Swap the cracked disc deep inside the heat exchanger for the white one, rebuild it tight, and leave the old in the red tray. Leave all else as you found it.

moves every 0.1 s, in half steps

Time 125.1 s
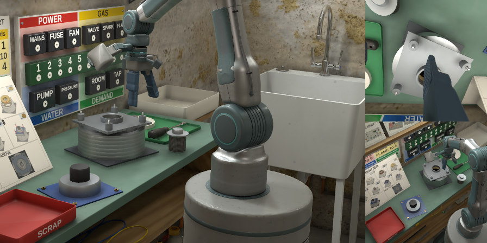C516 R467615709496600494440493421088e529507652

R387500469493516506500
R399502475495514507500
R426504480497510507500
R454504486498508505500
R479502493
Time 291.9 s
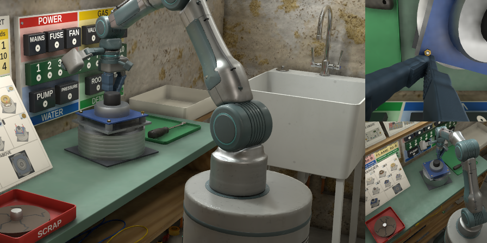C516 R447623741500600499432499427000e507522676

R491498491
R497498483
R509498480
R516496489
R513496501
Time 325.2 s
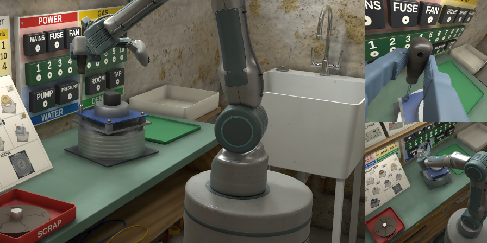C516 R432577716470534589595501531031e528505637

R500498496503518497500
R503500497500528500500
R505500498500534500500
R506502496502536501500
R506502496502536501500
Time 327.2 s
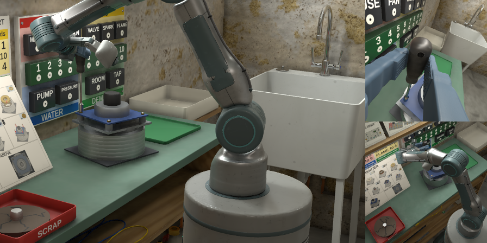C516 R432576714526534590596499473031e502514640

R527486494
R527492494
R519498496
hold
hold
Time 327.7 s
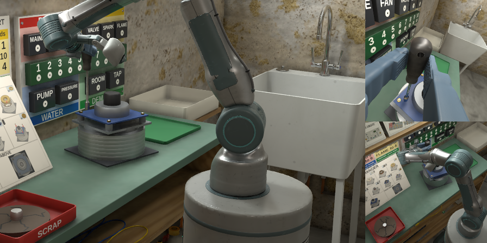C516 R438574713525534591596499473031e506512639

hold
hold
hold
R502498501
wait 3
R509498491501500503500
R514498478500502504500
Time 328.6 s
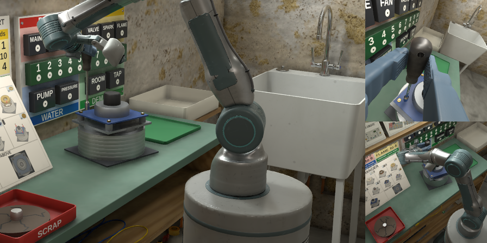C516 R438574713525534591596499473031e506512639

R526496457499502508500
R538498440499502513500
R558498429499502517500
R577502429499504517500
R593502438500504515500
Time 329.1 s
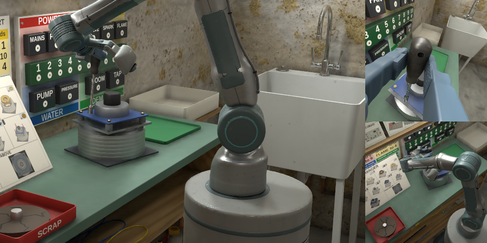C516 R447574700523536590596509472031e518507633

R600504448502504516500
R600506457502504514500
R593506463503504512500
R570504474502504510500
R545502483501504507500
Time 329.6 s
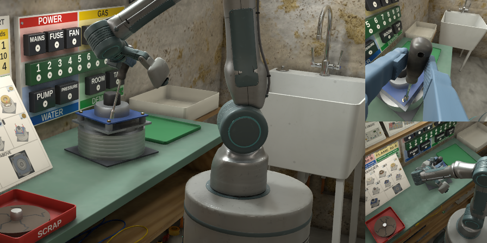C516 R471576688520536591593522471031e539503631

R521500492
R508498497
hold
hold
hold
R496498505502496501500
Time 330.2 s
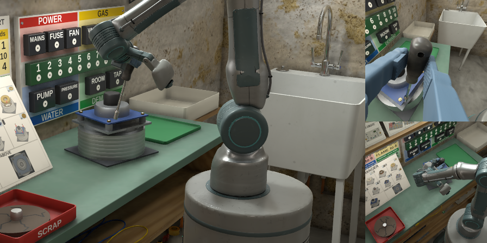C516 R474576687521537591592523470031e541503631

R487500510503494499500
R485502509
R487504505502498501500
R490504502
R495504502
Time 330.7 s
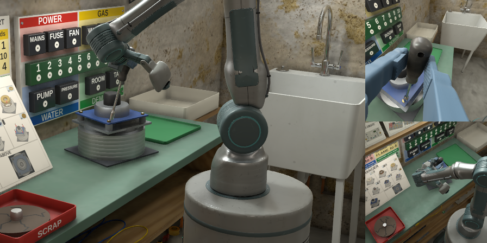C516 R470577688518535592593524473031e538503631

R497504501
R500504500
R497502501
R495500502
R490500502
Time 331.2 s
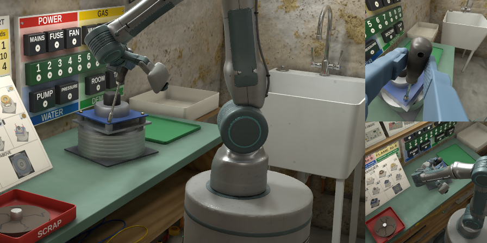C516 R469578688518535592593523473031e536503631

R488500503500500500500
R482498505501500498500
R480494506500500496500
R473492508500500491500
R468492508499498487500
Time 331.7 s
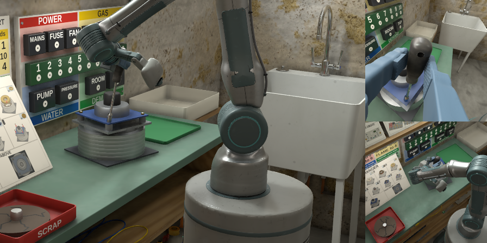C516 R465578689522536591595515472031e531504631

R468492508498498484500
R473494508498500484500
R481496504499504488500
R490498502500508491500
R498500499500518496500
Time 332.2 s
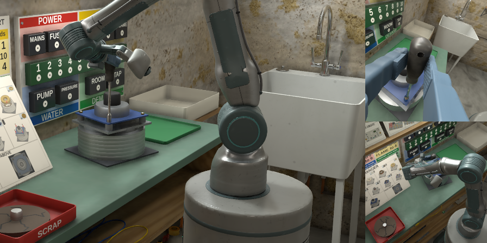C516 R458577690528535589595501470031e521506632

R503502497501528498500
R504502495500534500500
R504502495500536500500
R504502495500536500500
R504502495500536500500
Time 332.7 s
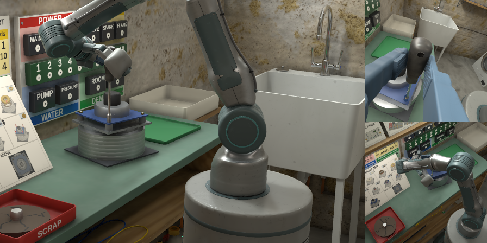C516 R458577689550535579585499447031e508511634

R504502495500536500500
R503502497500534500500
R503502499500518500500
R504502502500500500500
hold
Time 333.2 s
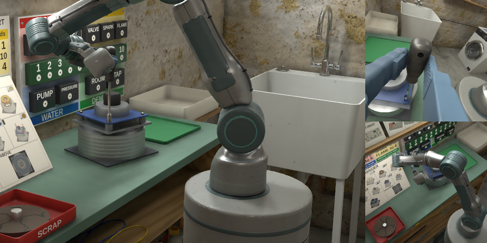C516 R458577688566535566571499430031e501514636

R505502502
hold
hold
R504494502
R505486502
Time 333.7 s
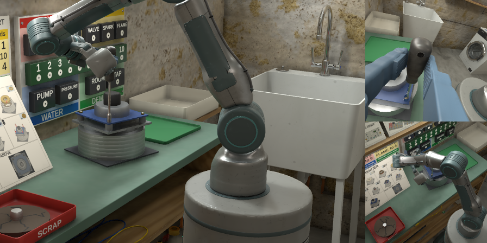C516 R458576688565535567572499431031e501514636

R509480510501492498500
R514480517499484497500
R518486528498474495500
R520492533495470496500
R521496536494466493500
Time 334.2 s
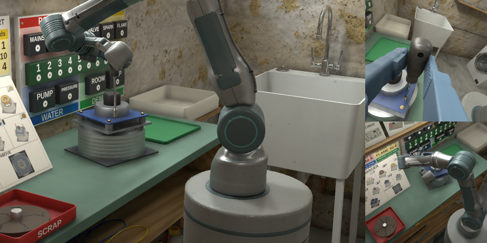C516 R461574694555535576582496443031e510510635

R520496535494466493500
R516496533496466494500
R512496532496466494500
R510496531497464492500
R509496528500464491500
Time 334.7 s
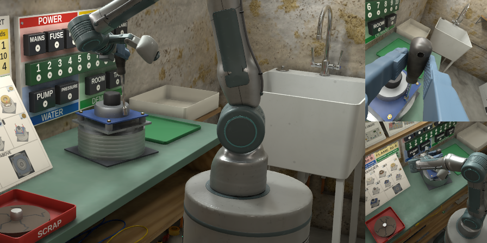C516 R464573703529535589596487473031e526505634

R508498527500466491500
R507498525500466491500
R503498523501466492500
R504498521503466493500
R503498519503466493500
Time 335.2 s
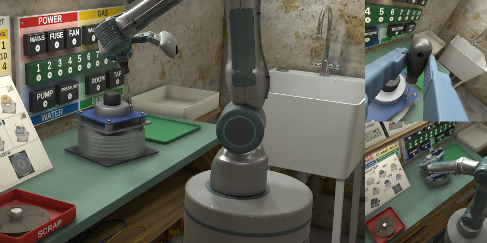C516 R465574709507533594598481500031e540503633

R504500515503466493500
R506500511503470493500
R505500509502476495500
R503498503502486496500
hold
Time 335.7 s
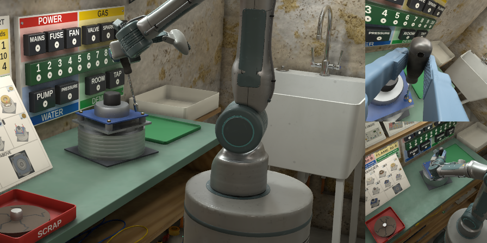C516 R466574712486531594594475522031e551503630

hold
hold
hold
R508498506498496499500
R513498510496492500500
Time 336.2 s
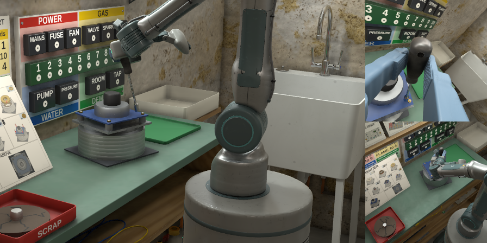C516 R466574712485532594594475524031e552503630

R517498510
R515500505
R510504502
R506504501
R506504501
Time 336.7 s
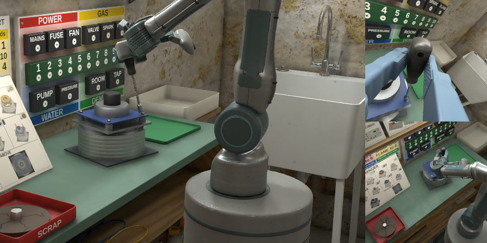C516 R469575714483533593593475526031e555503629

R506506501
R508504501
R510500502
R514500502
R518500504
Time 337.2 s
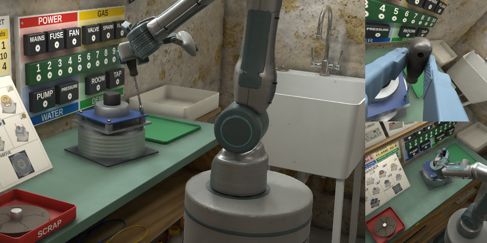C516 R470576714482533593594476526031e556503628

R520496504499500502500
R525496507498500504500
R533496510496500509500
R536496512495500515500
R536496512495502517500
